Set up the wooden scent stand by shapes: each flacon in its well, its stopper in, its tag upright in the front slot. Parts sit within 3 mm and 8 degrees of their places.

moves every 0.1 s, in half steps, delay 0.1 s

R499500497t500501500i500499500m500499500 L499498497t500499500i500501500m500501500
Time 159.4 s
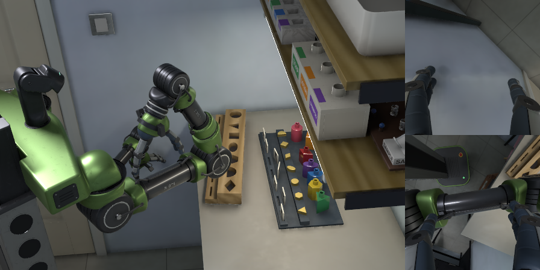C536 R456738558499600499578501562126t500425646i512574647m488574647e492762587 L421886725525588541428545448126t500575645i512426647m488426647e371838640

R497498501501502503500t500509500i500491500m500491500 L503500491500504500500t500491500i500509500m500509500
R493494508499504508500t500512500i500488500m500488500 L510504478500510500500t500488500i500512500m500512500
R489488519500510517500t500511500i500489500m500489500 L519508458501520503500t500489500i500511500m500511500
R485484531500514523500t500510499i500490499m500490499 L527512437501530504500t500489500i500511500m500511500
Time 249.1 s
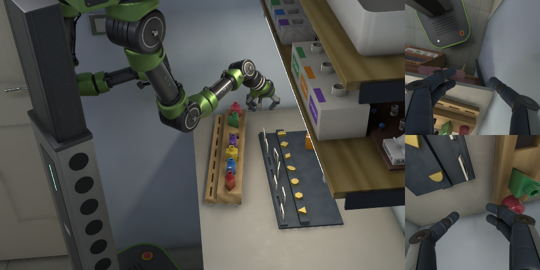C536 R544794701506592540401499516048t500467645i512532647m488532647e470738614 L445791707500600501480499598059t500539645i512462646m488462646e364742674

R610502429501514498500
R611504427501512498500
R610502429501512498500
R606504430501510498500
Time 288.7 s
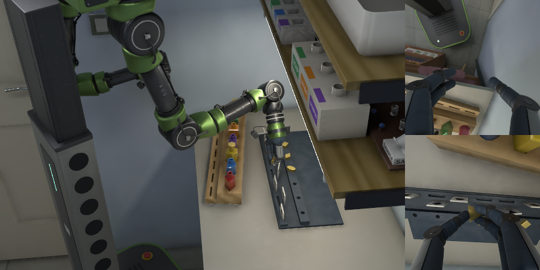C536 R545797629499600501474499597007t500487645i512512646m488510647e469742599 L445791707500600501480499598059t500539645i512462646m488462646e364742674

R461484586500452500500
R461484586502450501500
R463482586502450501500
R463482586502452501500
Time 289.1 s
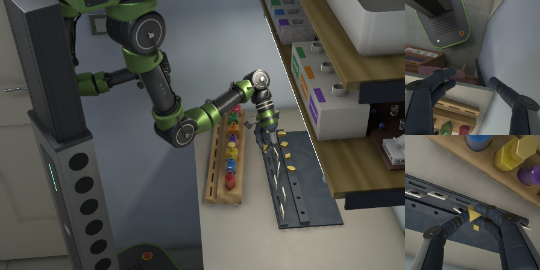C536 R539795643499600500447499585007t500487645i512512646m488510647e466742601 L445791707500600501480499598059t500539645i512462646m488462646e364742674

R462482588502452501500
R462482588501452503500
R461482590502450501500
R459482591502450501500
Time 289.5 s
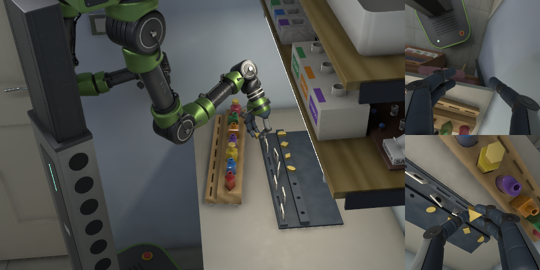C536 R533792658498600500426498567007t500487645i512512646m488510647e465742605 L445791707500600501480499598059t500539645i512462646m488462646e364742674

R457482595502450501500
R457482597502452501500
R455480601502452501500
R455478607502452501500
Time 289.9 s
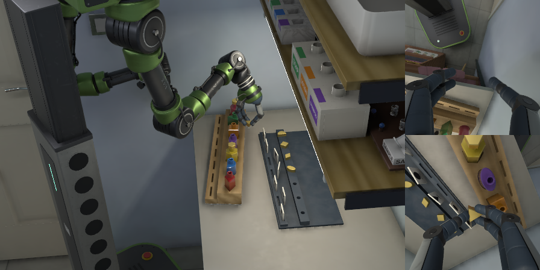C536 R526789675497600500410498543007t500487645i512512646m488510647e465741610 L445791707500600501480499598059t500539645i512462646m488462646e364742674

R453482608502454501500
R453484606502458501500
R458494593502466501500
R467504575502472501500t500508497
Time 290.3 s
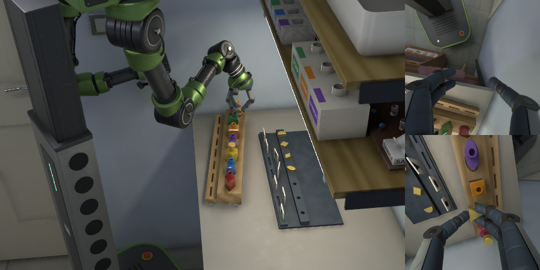C536 R519786693497600499402497518007t500487645i512512646m488510647e465738618 L445791707500600501480499598059t500539645i512462646m488462646e364742674

R479516548
R489520524502490501500
R496518505
hold
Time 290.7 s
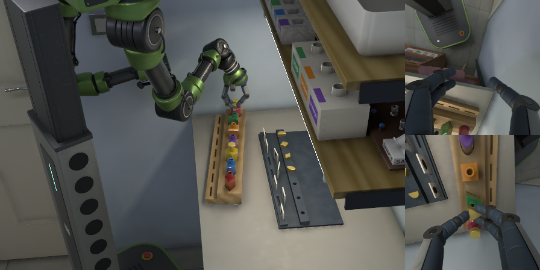C536 R515789701497600499400497507007t500487645i512512646m488510647e465736624 L445791707500600501480499598059t500539645i512462646m488462646e364742674

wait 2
R499498497
hold
R499500497
R499502496
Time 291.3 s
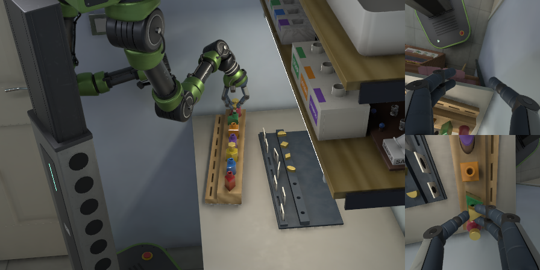C536 R515790701496600500400497507007t500487645i512512646m488510647e465736624 L445791707500600501480499598059t500539645i512462646m488462646e364742674

R501506496502502501500
R501510496
R501512498
R499514497
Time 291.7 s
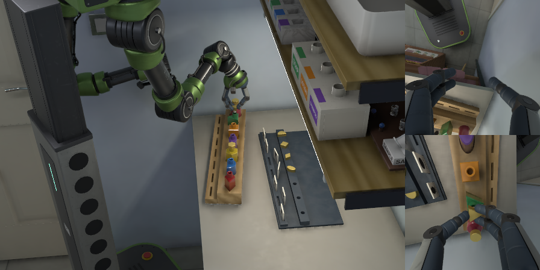C536 R515791701496600501400496508007t500487645i512512646m488510647e465736624 L445791707500600501480499598059t500539645i512462646m488462646e364742674

R499512497
R499512497
R499514497
R499516497i500492497m500491496
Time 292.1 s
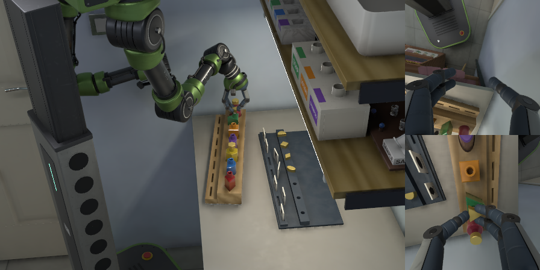C536 R515793701496600501400496508007t500487645i512512646m488510647e465736623 L445791707500600501480499598059t500539645i512462646m488462646e364742674

R499516497t500510497i500491497m500490496
R499516497t500511495i500490496m500489495
R499514497
hold
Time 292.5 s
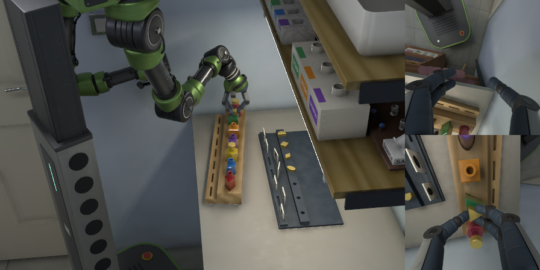C536 R515795701496600501400496508006t500487645i512512646m488509647e465736624 L445791707500600501480499598059t500539645i512462646m488462646e364742674

Rt500511496
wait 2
R499504497t500506498i500495498m500495498
R499500497t500500499i500499500m500499500
R499498497t500498500i500501500m500501500
Rt500497500i500503500m500503500
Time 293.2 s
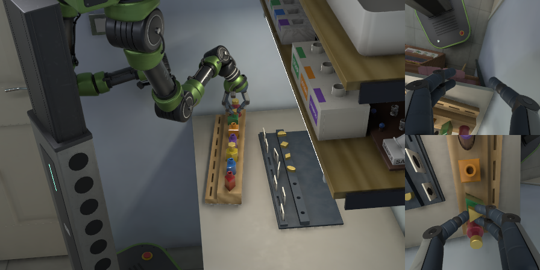C536 R515795701496600501400496508007t500487645i512513646m488510646e465736624 L445791707500600501480499598059t500539645i512462646m488462646e364742674

Rt500497500i500504500m500504500
R499496497t500492500i500509500m500512500
R499482497t500491501i500512501m500516500
R502468494m500513500
